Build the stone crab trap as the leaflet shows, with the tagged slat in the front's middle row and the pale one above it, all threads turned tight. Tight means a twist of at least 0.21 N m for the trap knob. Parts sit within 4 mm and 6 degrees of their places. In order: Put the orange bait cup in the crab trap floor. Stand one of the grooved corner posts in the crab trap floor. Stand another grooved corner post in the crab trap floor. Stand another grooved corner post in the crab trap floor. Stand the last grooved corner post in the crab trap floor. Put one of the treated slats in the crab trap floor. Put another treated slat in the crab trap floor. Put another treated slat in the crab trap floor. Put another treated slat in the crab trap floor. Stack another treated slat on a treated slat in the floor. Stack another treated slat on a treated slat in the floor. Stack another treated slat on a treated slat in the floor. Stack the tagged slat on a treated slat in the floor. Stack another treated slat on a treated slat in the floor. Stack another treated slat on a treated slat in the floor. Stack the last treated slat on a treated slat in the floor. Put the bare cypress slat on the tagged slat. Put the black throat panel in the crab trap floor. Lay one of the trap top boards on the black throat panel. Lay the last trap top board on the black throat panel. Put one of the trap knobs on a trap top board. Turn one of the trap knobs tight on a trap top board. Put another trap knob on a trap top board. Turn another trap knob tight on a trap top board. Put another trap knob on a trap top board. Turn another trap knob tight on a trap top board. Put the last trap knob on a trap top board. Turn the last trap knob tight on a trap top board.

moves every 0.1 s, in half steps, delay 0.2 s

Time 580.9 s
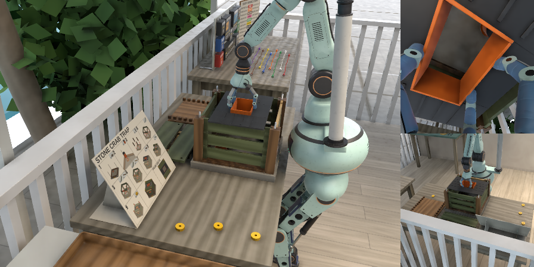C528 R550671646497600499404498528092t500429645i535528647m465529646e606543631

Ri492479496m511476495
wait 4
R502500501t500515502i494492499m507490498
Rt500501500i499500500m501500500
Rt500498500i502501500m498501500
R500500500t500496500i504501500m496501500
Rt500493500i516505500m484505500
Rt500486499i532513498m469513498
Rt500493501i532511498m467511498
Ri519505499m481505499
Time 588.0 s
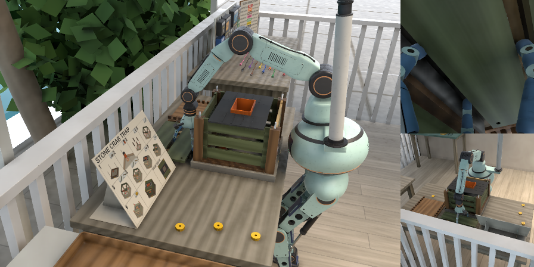C528 R495728659501600500475500597131t500430647i569540647m439535647e548599646

R500498500t500519501i469481504m522494500
R500486500t500516500i471481504m518501500
R500472500i472480504m517504499
R500464500i472479504m518505499
R500466500i471477504m518505499
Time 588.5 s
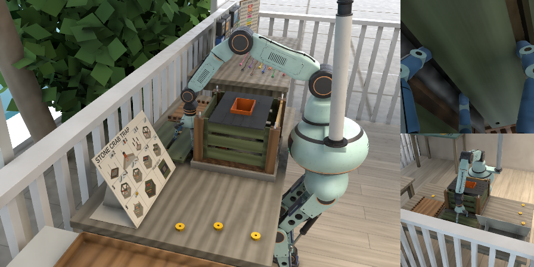C528 R495727659502600500475500597114t500439648i568540647m449522648e548598646

R500478500
R500492500i468482505m518493499
hold
hold
R489480517m518499499
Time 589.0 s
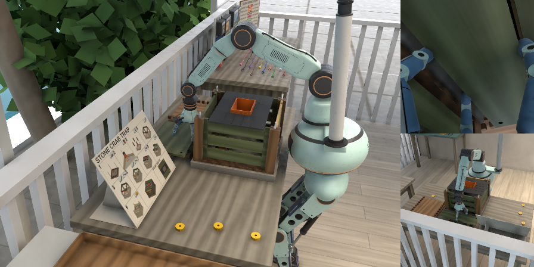C528 R495721659501600500476500597114t500440648i570540646m452525648e550593645

R478458534
R473440543i470481505m519502499
R473428543
R483406528
R495384509
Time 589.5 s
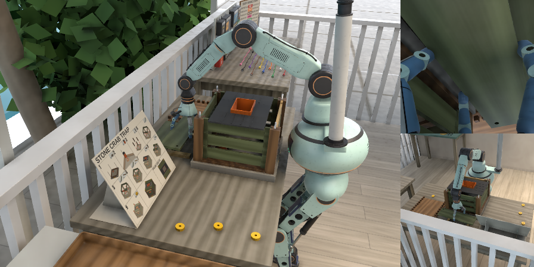C528 R491713665501600500475500597111t500442648i569540646m452519649e552592647

R501372498500496500500i470481505m519503498
R503368497500490500500
R506368496500478500500
R511372494500464500500i470481505m519504499
R517388489500446500500
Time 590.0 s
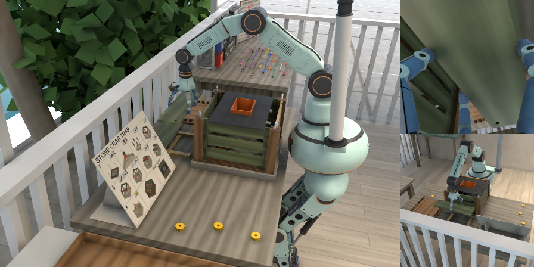C528 R489681669501600500472500596110t500442648i570539646m452520648e561577646

R521412489500432500500
R524446488500426500500
R524472488500424500500
R524488488500422500500
R524494488500422500500
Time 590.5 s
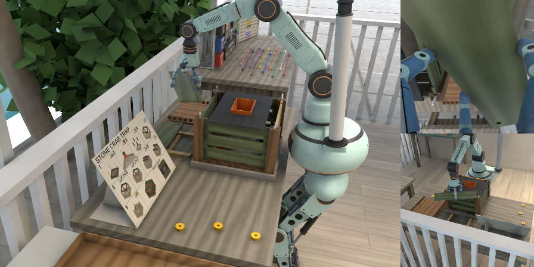C528 R494655666500600501427499569111t500442648i571539646m453521648e572563642

R524498488500424500500m519504498
R524498488500424500500
R524498488500422500500
R524498488500422500500
R524500488500424500500
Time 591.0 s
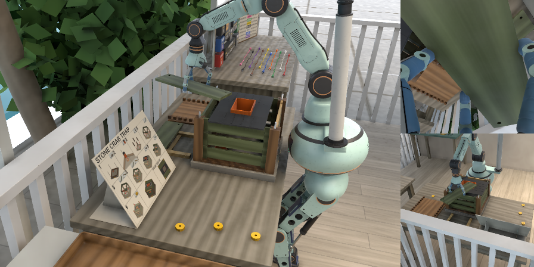C528 R501654663499600501400499501111t500442648i571539645m453521648e578558639

R527500487501424498500
R526498488501424498500i467482506m519504499
R526498488500422500500
R524498488500424500500
R525498486501422498500
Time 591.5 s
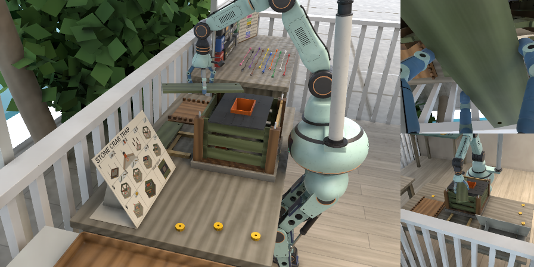C528 R507654660498600502426500433111t500442648i571539645m454522648e584554637

R524500488501424498500
R526502488503422499500
R524508488503426499500
R521516489501432498500
R513530494500458500500t500508500i467482506m519504498
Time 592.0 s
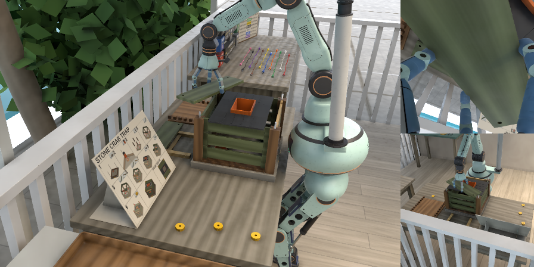C528 R514654656497600502490501400111t500443648i571539645m454522649e589550635

R505538498500486500500
R503526499
hold
R500498500
hold
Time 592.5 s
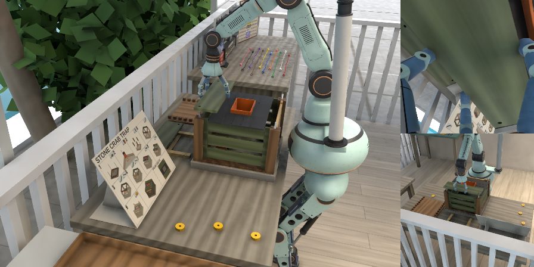C528 R517662655497600502524502403111t500443648i571539645m454522649e589551635

hold
R500504500500498500500
R500508500499498502500
R498510499501498503500
R498510499501498503500
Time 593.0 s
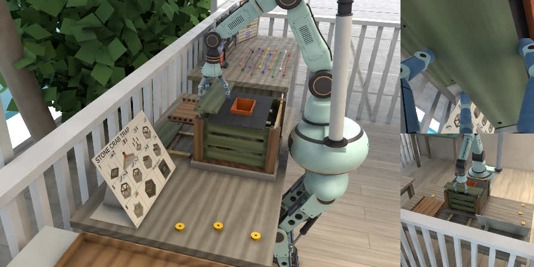C528 R517662655497600502524502403111t500443648i571539645m454522649e588551635

R500510500
R502508501
R502508501t501507500i466482506m519505498
R500510500
R500510500
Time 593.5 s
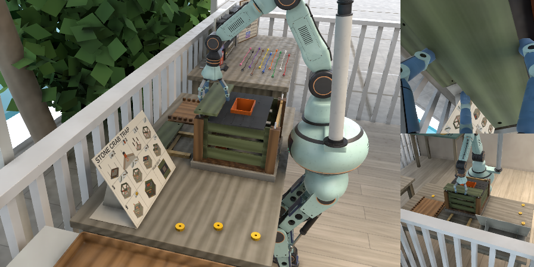C528 R517665655495600502525503403111t500443648i571539645m454522649e588551635

R500510500
R500508500
R500508500
R500510500
R500510500
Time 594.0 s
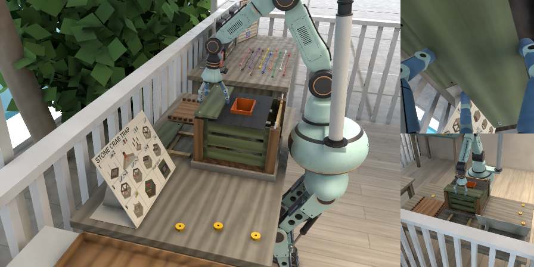C528 R517668655495600502525503403111t500443648i571540645m454523649e586552636

R500510500
R500510500
hold
R500498500t501506500i465483506
hold
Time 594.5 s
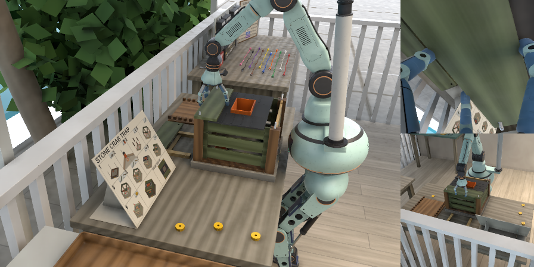C528 R517671655495600502525503403111t500443648i571540645m454523649e584553636

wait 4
R500500500t501504500i474487506m513500499
Rt500501500i491496503m505501500
Rt500499500i501501500m499501500
Rt500497500i502501500m497502500
Rt500495500m496503500
Rt500477499i499500502m475517499
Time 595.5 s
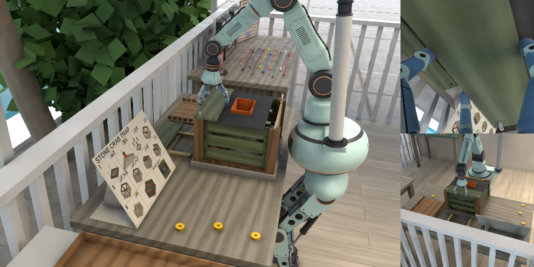C528 R517671655495600502525503403113t500442648i573541645m453522649e584553636

Rt500479499i497499502m477517498
Ri496499502m485513497
Ri495498502
Rt500499499
R501500498i495498502
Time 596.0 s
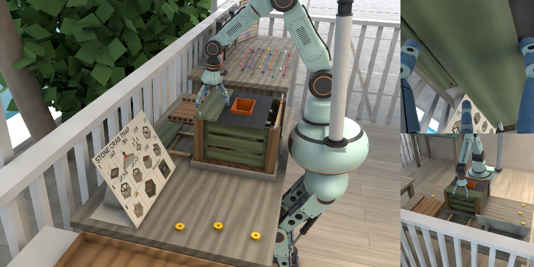C528 R517671655495600502525503403142t500419647i574542646m430539648e584553636

R505500498
R507500498i495499502
R507500498i496499502
R503500499
hold
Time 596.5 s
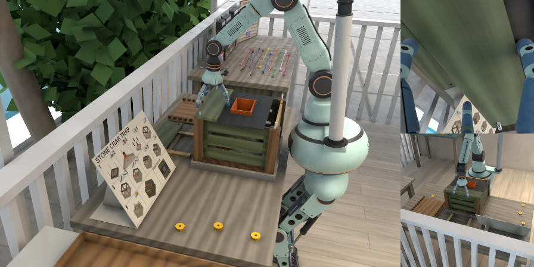C528 R518671655495600502525503403142t500419647i570540647m429541647e585553636

Ri500501500
R500498500
R500476500
R496452500499506502500i501501499
R474450505499530502500
R450466513498554499500i502500499
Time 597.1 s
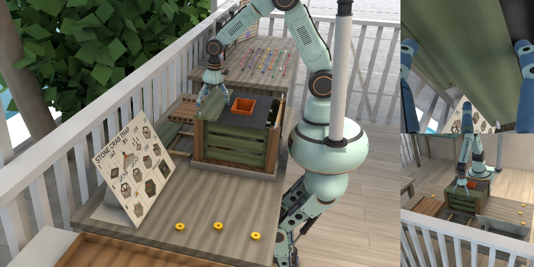C528 R518669654496600502525503403142t500419646i569541648m429541647e586552636

R426482519496568499500
R417494522496572500500
R414500523497574501500
R412502522497574501500
R410502521497574501500
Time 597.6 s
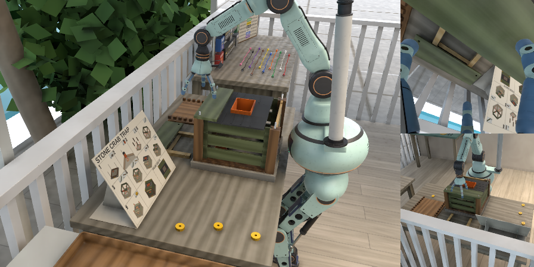C528 R503660658496600501476500403142t500419646i570540647m429541647e580556637

R410502521497572501500
R415508521499574502500
R424516518499574502500
R441530514499572502500
R457548511497574501500
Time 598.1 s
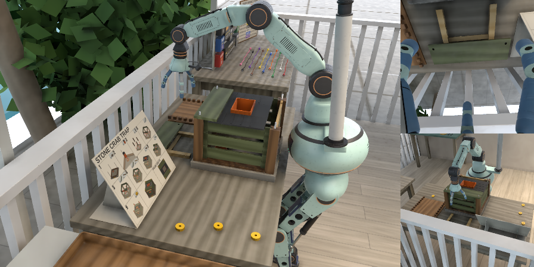C528 R479661664498600501418499442142t500419646i571540647m429541647e562574642

R469562509497576501500
R476568508499574502500
R483574504499572502500
R489578502499574502500
R490580503499574502500
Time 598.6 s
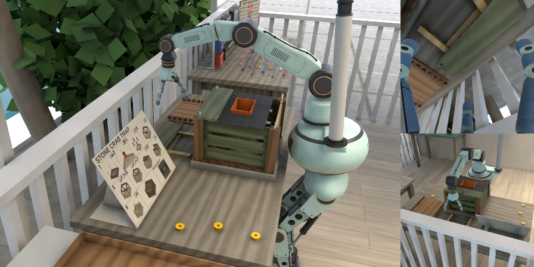C528 R468674667499600501400499509142t500419646i571540647m429541647e551592645

R493584502500574500500
R496590500500574500500
R497588501500572500500
R500590500498574499500
R500588500499570502500
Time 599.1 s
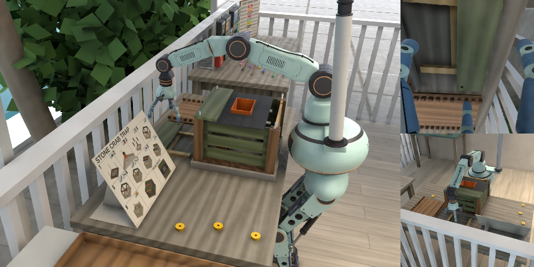C528 R465697667499600501430499571142t500419646i571540647m429541647e545606646

R500576500500550500500
R500556500500526500500
R500532500
hold
hold
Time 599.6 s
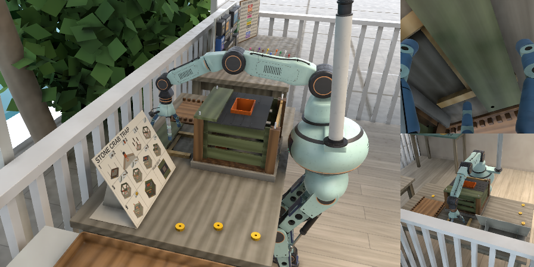C528 R465718667501600500475500597142t500419646i571540647m429541647e542622647

hold
R501512503
R501526503
R501530503
R500528500
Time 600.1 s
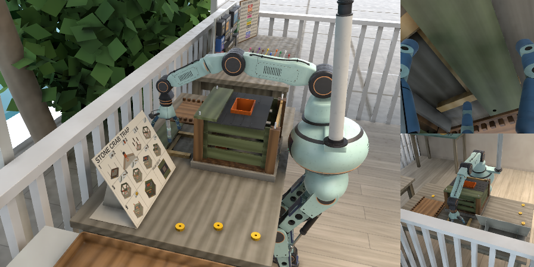C528 R465721668500600500476500597142t500419646i571540647m429541647e542623648

R503524499
R505518498
R504510500
R503504499
R503500499
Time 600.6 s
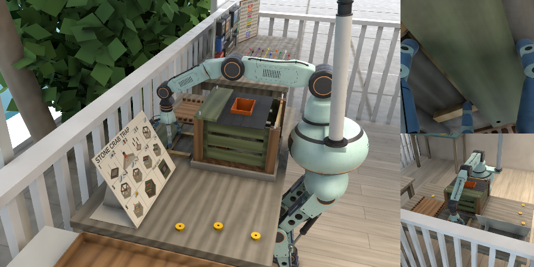C528 R466728668500600500475500597142t500419646i571541647m429541647e542628648

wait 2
Rt500505500m504498500
Rt500506500
Rm504498499
Rt500503500m503498499
Rt500503500m504498500
Rm505497500
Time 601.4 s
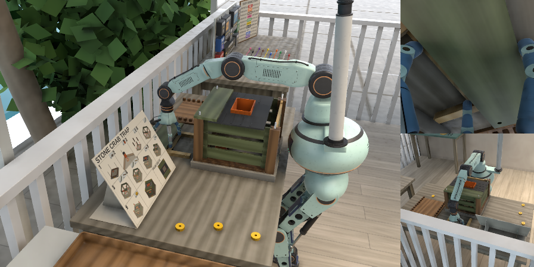C528 R467728667500600500475500597140t500425647i572541646m435538646e542627648

Rt500502500m505497500
Rt500502500m504497500
Rm504497500
Rt500497500m505497500
Rt500496500
Rm505497500
Rt500502500i497498501m503499500
Rt500509501i488493504m511494501
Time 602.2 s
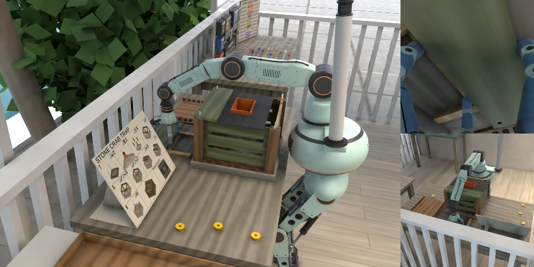C528 R467728667500600500475500597132t500425647i572541646m445532646e542627648

Rt500517502i478487506m520489500
Rt500520502i470483506m527486498
Rm525489498
Rt500514501
R500498500
R500486500i471484506
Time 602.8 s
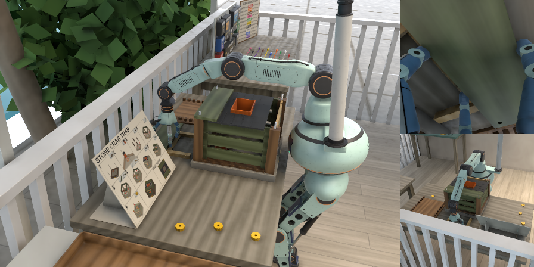C528 R467728667500600500475500597112t500437648i569539647m454519647e542627648

R500472500500502500500m518499498
R497464501m519501498
R500464500
R500476500
hold
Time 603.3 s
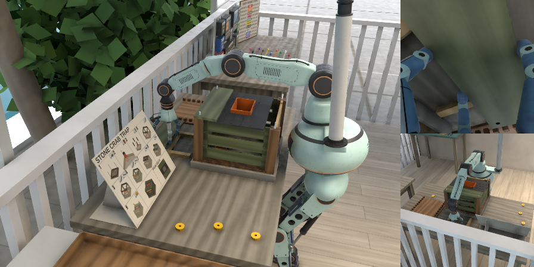C528 R467723667500600500476500597109t500440649i569540647m454516647e542624648

Rt500509500i472483506m519502498
Rm520502498
R500494500
R500472500m520502498
R500446500
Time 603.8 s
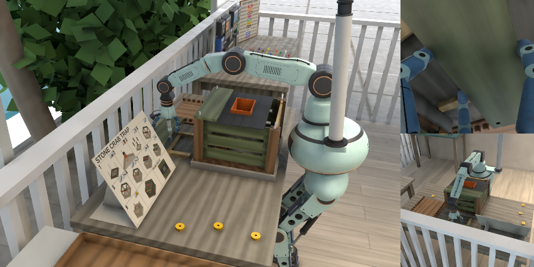C528 R467720667501600500476500597109t500440649i570540647m455517647e543621648

R503414499
R503390499
R503378499
R502378501i471483506m520503498
R500378500
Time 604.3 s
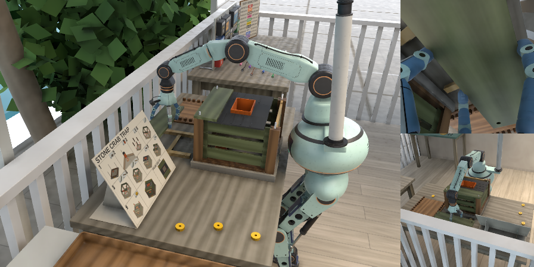C528 R467699667500600500476500597109t500441649i570540647m455517647e545608647

R500376500
R503380499
R503388499
R502412501
R500440500
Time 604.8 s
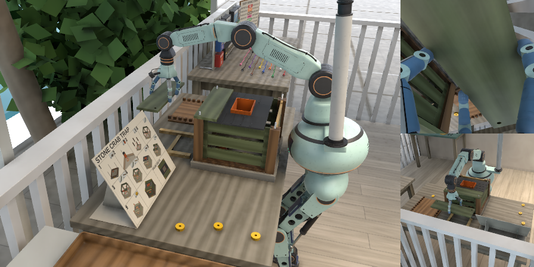C528 R468666667500600500476500597109t500441649i570540647m455517647e550593645

R500470500i470484506m520503498
hold
R500498500
hold
B499500500
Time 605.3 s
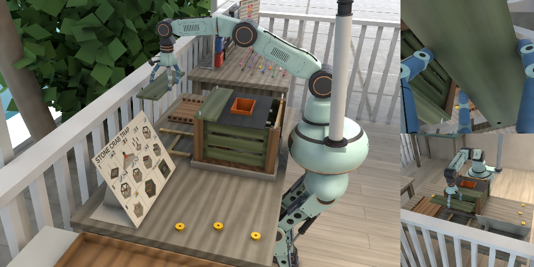C528 R468655667500600500476500597109t500441649i570540647m455518647e552591645

Ri469484507m521504498 B492500500
B479500500
B464501500
Rt501507501 B451501499
Rt500508501i470483507m517497498 B444501499
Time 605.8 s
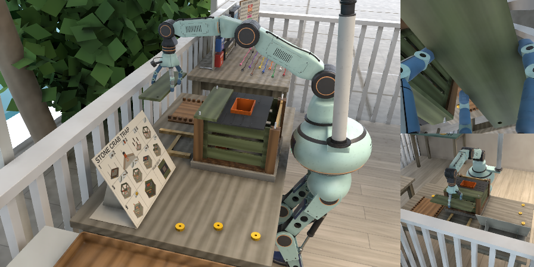C528 R472656666501600499476501597110t500442649i571541646m456519647e555591644

B443501499
B446501500
Rt500508500m518499498 B453500500
Rm518500498 B464500500
Rm518501498 B478500499
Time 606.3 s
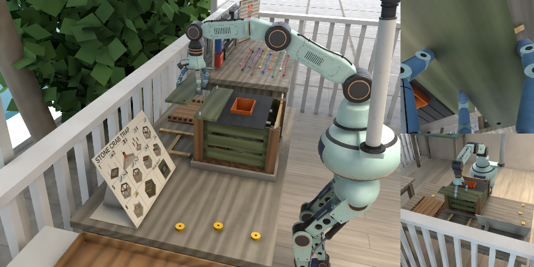C528 R502655657500600500476500597109t500442649i570540647m455517647e583591636

hold
hold
hold
Ri471483506m519502498
hold
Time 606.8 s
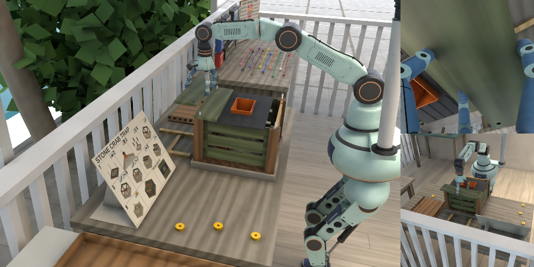C528 R509656656501600500476501597109t500442649i570540647m455517647e593591633

hold
hold
R522490493i472483506
R553482486m519503498
R585480479
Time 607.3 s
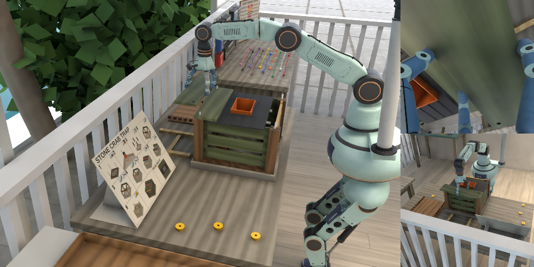C528 R510656655501600500476501597109t500442649i571540647m455517647e593591633

R610488471500498500500
R620492467
R622498467
R624500468498498499500
R624500468
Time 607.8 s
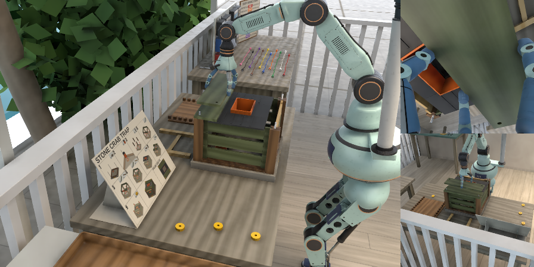C528 R536653648500600500476500597109t500442649i571540647m456518647e613564628

R622498467
R622500467
R622502467499498497500
R619504469
R605512472
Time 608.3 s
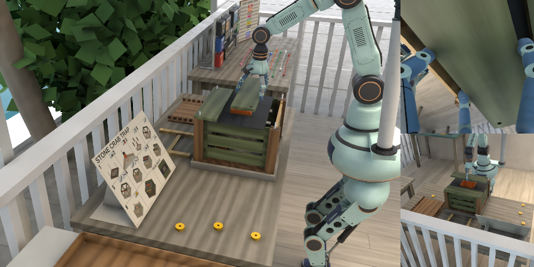C528 R570653640499600499475500597109t500442649i571540647m456518647e639546621

R586522477
R547532488
R514536497
R500526500
R498508499500498500500i470484507m519503498
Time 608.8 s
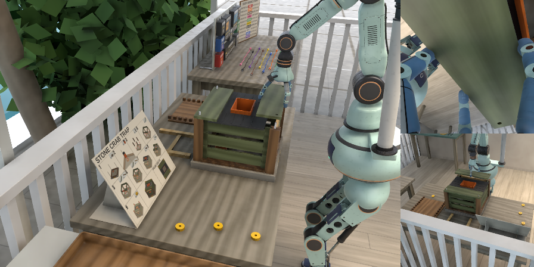C528 R592659634500600499474501597109t500442649i571540647m456518647e656541616

R500498500
hold
hold
Rm519503498
hold
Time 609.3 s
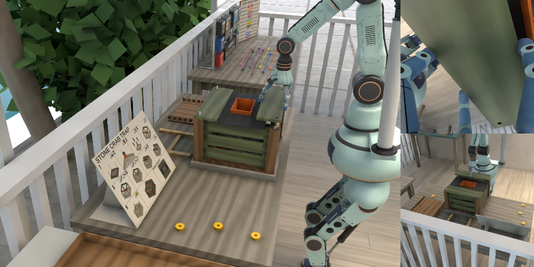C528 R592662634500600499473501596109t500442649i571540647m456518647e654541616

R498498499
hold
Rm520504498
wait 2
R502500501
R504506501498502499500
R504508501
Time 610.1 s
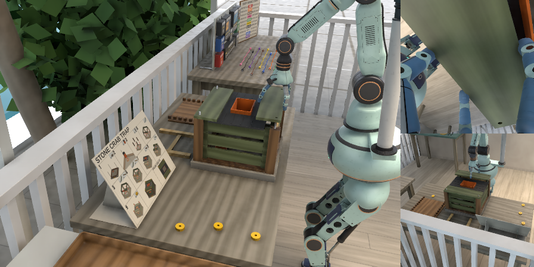C528 R591662634500600499473501596109t500442649i572540646m456519647e653541616

R503510503500502500500
R504510501500502500500
R502508501
R502508501i469484507
R500510500
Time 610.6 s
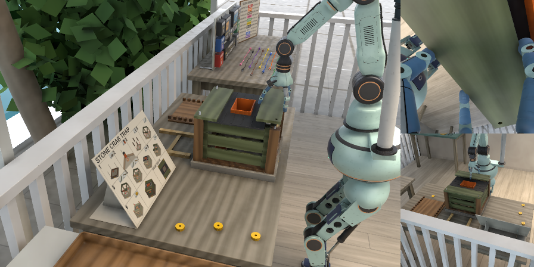C528 R592664634501600498475502597109t500442649i572540646m456519647e652542617

R500510500
R500510500
R500510500
R500510500
R500508500
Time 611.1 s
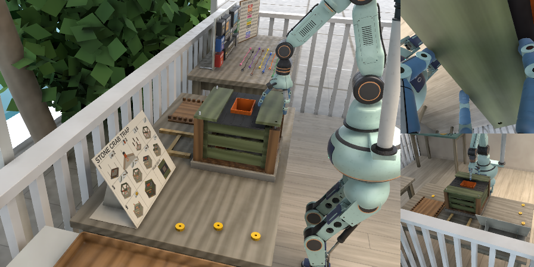C528 R592667634501600498475502597109t500443649i572540646m456519647e650542618

R500508500
R500510500
R500510500
R500508500i469484507
R501506498
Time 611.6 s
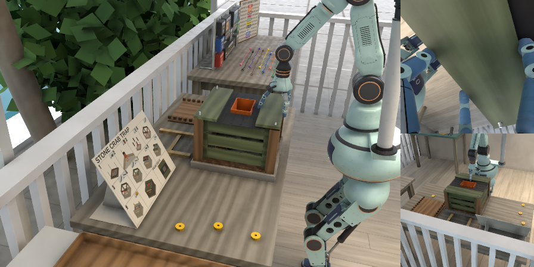C528 R592670635501600498475502597109t500443649i572540646m456519647e647543618

R500498500
Rt500506500
hold
hold
hold
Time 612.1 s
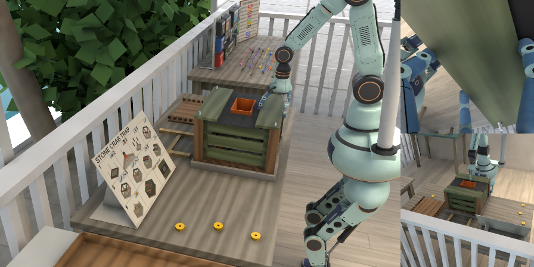C528 R592671635501600498475502597109t500443649i571541646m456519647e646543619

hold
R500500500t500504501i472486507m517499498
Rt500503500i488494504m507500499
Rt500499500i500500501m500501500
Rt500498500i500500501m498502500
Rt500496500i499499500m496503500
Rt500483499i497498501m482514500
Rt500476497i497498501m471522498
Rt500482497i497499501m476520498
Ri497499501m489510498
Ri497499501m500502500
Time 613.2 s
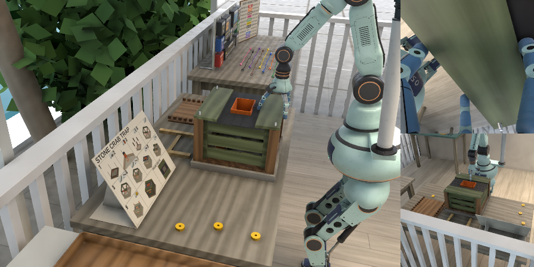C528 R592671635501600498475502597135t500426649i573541646m439531648e646543619

Ri497499501
R498500499
R493498502m501500500
R493498502
Ri500500501
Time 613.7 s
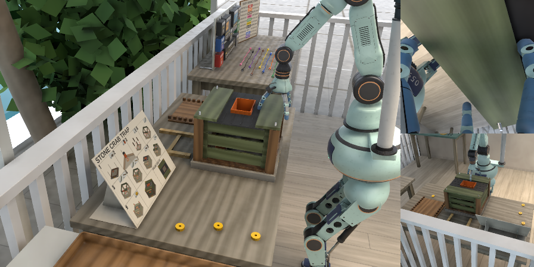C528 R592671635501600498475502597142t500417646i571541646m428541647e646543619

Ri501500500
hold
Ri501500499
hold
hold
R502500501
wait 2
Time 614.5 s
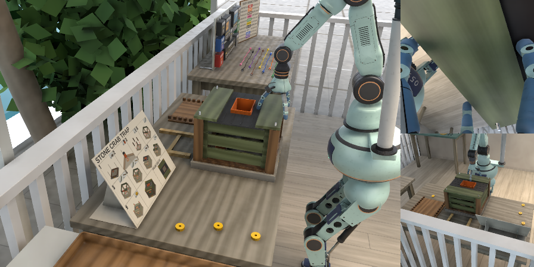C528 R591671635501600498475502597142t500418646i571541646m429541647e646544619

R500472500
R497446492500496500500t500506500i494497500m505497500
R481446461500470500500t500513500i489494500m511494500
R460462425500444500500t500512500i489494500m510494500
R446480400500432500500t500510500i490494500m510495500
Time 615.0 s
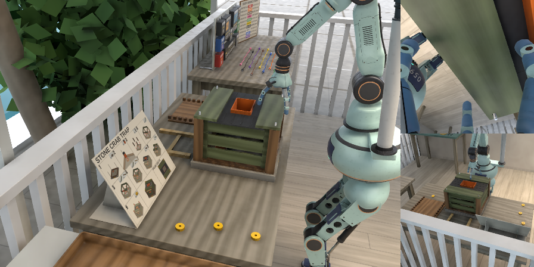C528 R591663633500600498471502596140t500421647i567539647m432539647e651542617

R440496387497430501500t500506500i490494500m510495500
R439506385497432501500t500505500i490494500m510495500
R440512383497434501500t500505500i490494500m510494500
R442514383497436501500t500507500i490494500m510494500
R443516382497436501500t500508500i490494500m510494500
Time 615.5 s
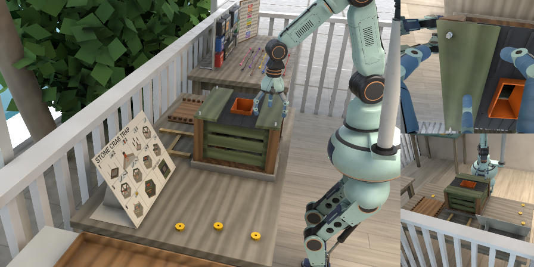C528 R576660605501600499420501560106t500436647i551529647m449530647e645544613

R447518381497436501500t500509500i490494500m510494500
R450522380497434501500t500509500i490494500m510494500
R456524380497434501500t500509500i490494500m510494500
R461528378497434501500t500508500i489494500m511494500
R468534376497434501500t500511500i495498500m505497500
